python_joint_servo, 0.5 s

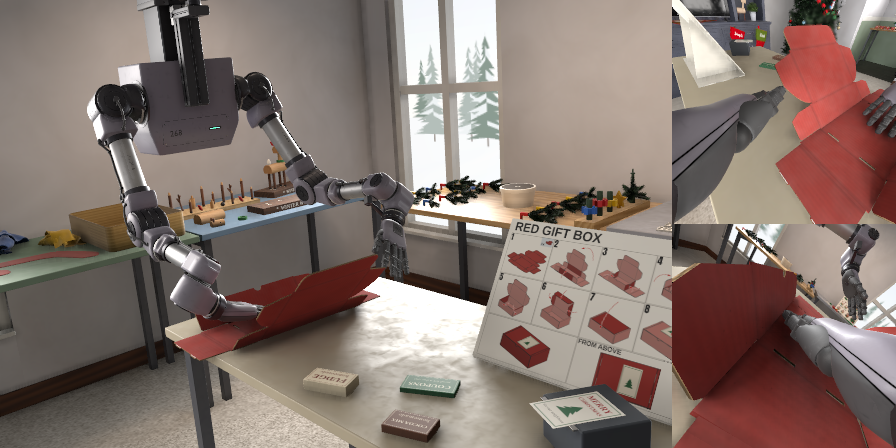R joints 19 0 65 50 -89 -97, 459 -119 727, -1 22 -97, -7 97 22, 30, tips 56 104 74, 30 143 97, 5 155 101, -20 145 97, -44 123 85. L joints 19 16 81 59 -77 -12, 536 233 844, -23 -54 -81, -93 36 2, 30, tips 56 -104 74, 30 -143 97, 5 -154 102, -20 -142 102, -45 -123 84. Torso joints 493. Base. Camera 1822 -835 1366, -78 58 -23, 61 79 -9
right.servo_j([0.336, -0.002, 1.139, 0.866, -1.556, -1.691])
right.gripper.move(0.030)
right.move_thumb(0.056, 0.104, 0.074)
right.move_index(0.030, 0.143, 0.097)
right.move_middle(0.005, 0.155, 0.101)
right.move_ring(-0.020, 0.145, 0.097)
right.move_little(-0.044, 0.123, 0.085)
left.servo_j([0.323, 0.287, 1.415, 1.031, -1.340, -0.211])
left.gripper.move(0.030)
left.move_thumb(0.056, -0.104, 0.074)
left.move_index(0.030, -0.143, 0.097)
left.move_middle(0.005, -0.154, 0.102)
left.move_ring(-0.020, -0.142, 0.102)
left.move_little(-0.045, -0.123, 0.084)
torso.move(0.493)
base.move(0.000, 0.000, 0.000)

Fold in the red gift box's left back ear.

right.servo_j([0.335, -0.006, 1.141, 0.851, -1.554, -1.688])
right.gripper.move(0.028)
right.move_index(0.030, 0.142, 0.098)
right.move_middle(0.005, 0.150, 0.106)
right.move_ring(-0.020, 0.145, 0.098)
left.servo_j([0.322, 0.288, 1.416, 1.033, -1.340, -0.212])
left.gripper.move(0.096)
left.move_thumb(0.025, 0.006, 0.125)
left.move_index(0.026, -0.109, 0.123)
left.move_middle(0.005, -0.110, 0.125)
left.move_ring(-0.011, -0.040, 0.072)
left.move_little(-0.027, -0.038, 0.068)
